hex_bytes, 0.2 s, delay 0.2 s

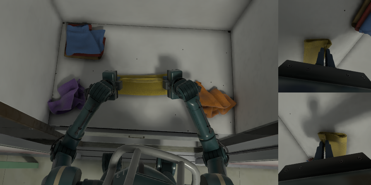R 127 1093 363, -26 84 47, 4 50 -87, 6. L -79 1089 359, 23 84 50, -3 -50 86, 6. Base. Camera 1916, 1 96 27, 100 -1 0

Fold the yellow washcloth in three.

80B85A8108A57ED7DBF1A7FE7A78107637E981FF16800800800
